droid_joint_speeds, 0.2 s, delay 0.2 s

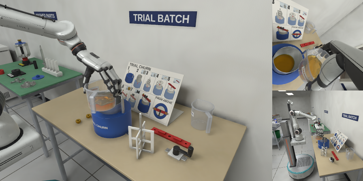R joints 24 -13 123 -53 57 39, 434 -274 272, -14 -8 -99, 49 -87 0, 134, tips 22 -11 174, 30 149 175, 6 140 179, -18 142 173, -39 140 150. Torso joints 458. Base. Camera -45 -884 641, 69 58 -44, 63 -78 -3

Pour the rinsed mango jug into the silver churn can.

[-0.24, 0.26, -0.16, -0.47, 0.49, -0.02, 0.12, 0.000, 0.000, 0.000, 0.000, 0.000, 0.000, 0.000, 0.000, 0.000, 0.000, 0.000, 0.000, 0.000, 0.000, 0.000, 0.000, 0.000, 0.000, 0.00]
